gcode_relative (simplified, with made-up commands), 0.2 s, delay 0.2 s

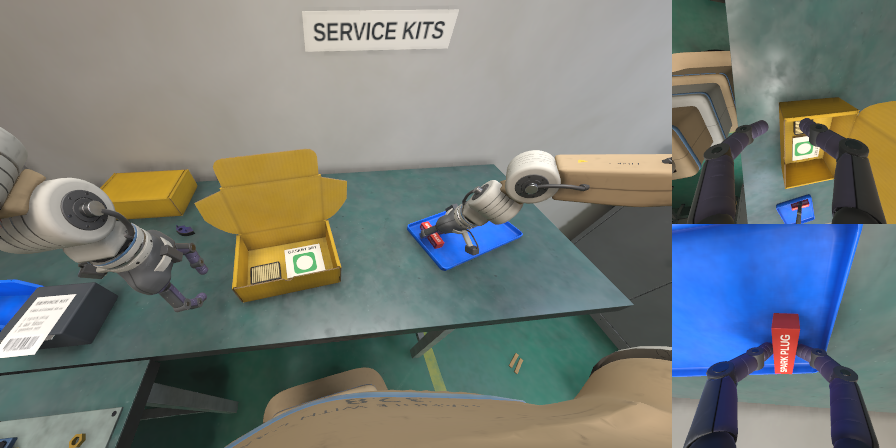R 437 -397 821, 42 1 -91, -2 100 0, 23, tips 0 -20 146, 0 20 147. L 354 179 945, 17 -14 -98, 98 1 17, 36, tips 0 26 146, 0 -26 146. Base. Head -14 48. Camera 100 -20 1332, 65 -16 -75, -24 -97 0

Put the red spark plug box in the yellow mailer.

T1 G91 G1 X0.0 Y0.0 Z0.0 A0.0 B0.1 C-0.1 S4.3
T1 M100 (thumb) 0.0 5.6 -1.7
T1 M100 (index) 0.0 -7.9 -3.0
T2 G91 G1 X0.0 Y0.0 Z0.0 A0.0 B0.0 C0.0 S36.2
